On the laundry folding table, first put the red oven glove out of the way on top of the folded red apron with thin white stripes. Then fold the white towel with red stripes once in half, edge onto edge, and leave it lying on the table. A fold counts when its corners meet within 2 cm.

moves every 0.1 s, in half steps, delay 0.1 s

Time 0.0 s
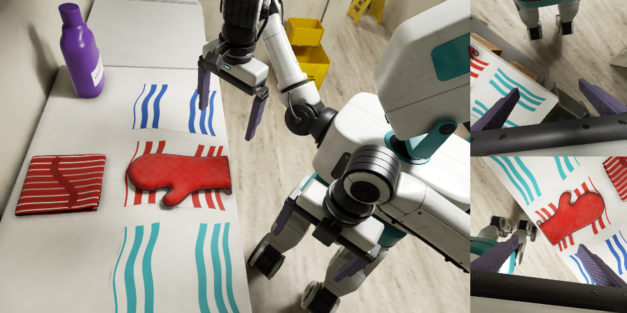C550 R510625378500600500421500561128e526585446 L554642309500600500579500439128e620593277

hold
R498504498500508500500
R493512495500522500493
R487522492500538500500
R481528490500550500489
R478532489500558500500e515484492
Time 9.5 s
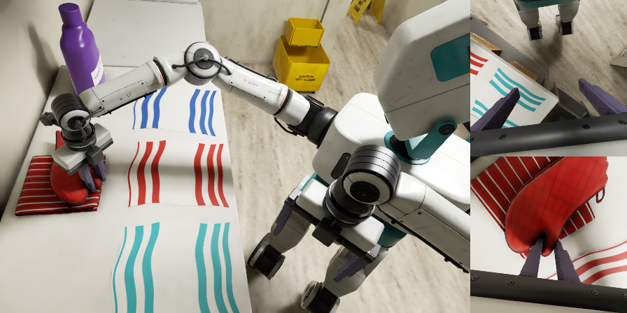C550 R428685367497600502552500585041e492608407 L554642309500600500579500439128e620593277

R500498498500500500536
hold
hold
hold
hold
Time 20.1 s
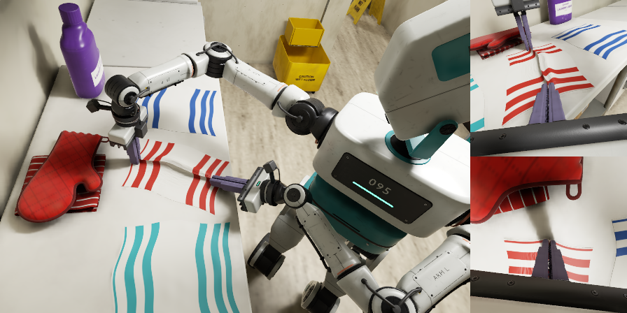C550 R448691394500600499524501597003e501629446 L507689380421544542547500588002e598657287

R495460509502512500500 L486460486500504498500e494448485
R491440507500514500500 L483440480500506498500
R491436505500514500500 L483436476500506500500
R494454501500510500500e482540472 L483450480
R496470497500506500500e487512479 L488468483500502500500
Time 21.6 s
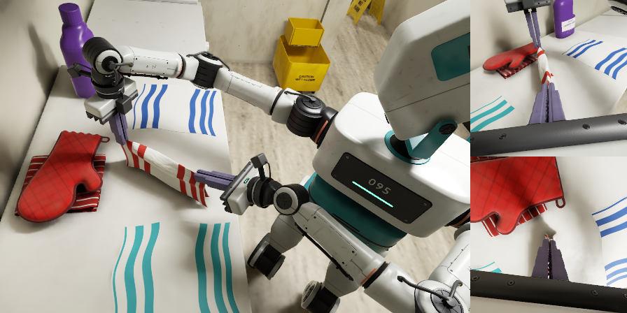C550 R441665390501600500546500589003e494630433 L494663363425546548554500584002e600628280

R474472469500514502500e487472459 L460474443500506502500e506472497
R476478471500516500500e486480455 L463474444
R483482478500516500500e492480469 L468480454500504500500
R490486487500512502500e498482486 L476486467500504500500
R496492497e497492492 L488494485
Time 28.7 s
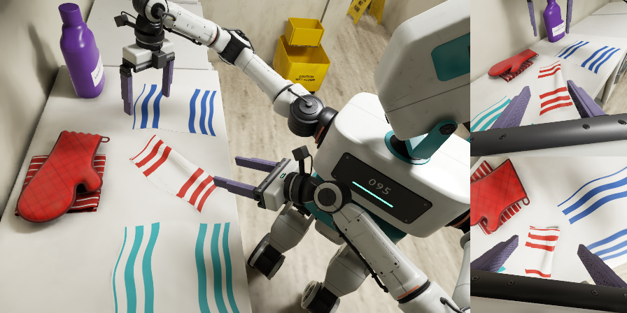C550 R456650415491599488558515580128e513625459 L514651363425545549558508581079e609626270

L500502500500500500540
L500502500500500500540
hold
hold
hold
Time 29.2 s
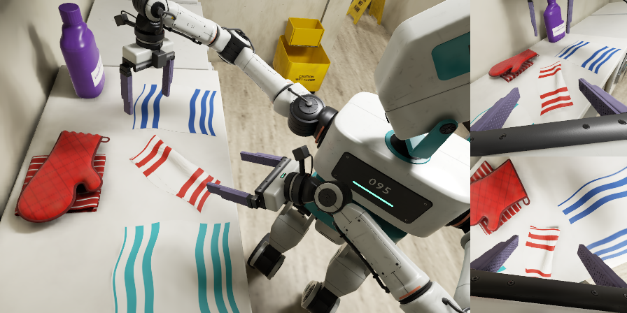C550 R456650415491599488558515580128e513625459 L514651363425545549558508581128e609626270

hold
hold
hold
hold
hold
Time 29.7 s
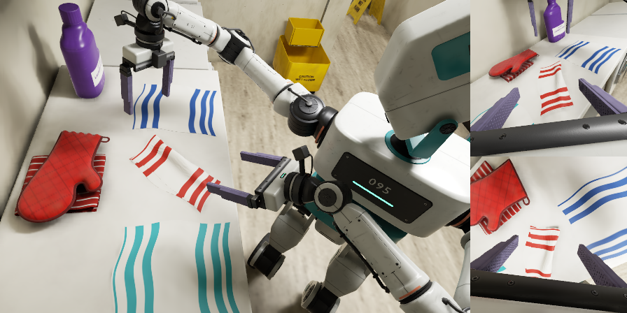C550 R456650415491599488558515580128e513625459 L514651363425545549558508581128e609626270

hold
hold
hold
hold
hold
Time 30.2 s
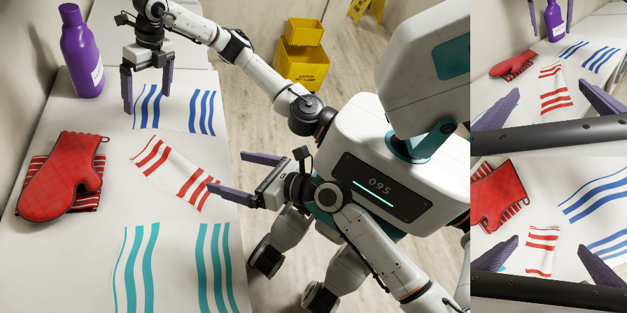C550 R456650415491599488558515580128e513625459 L514651363425545549558508581128e609626270

done
